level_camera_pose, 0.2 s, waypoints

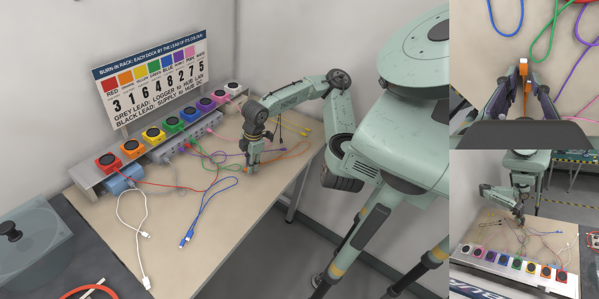R 96 710 691, 0 100 0, -42 0 91, 26. Base. Camera 1582, 0 67 74, 100 1 0
R524677423500600500458500591026 B500500500

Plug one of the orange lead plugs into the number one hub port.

R524678423500600500458500591026
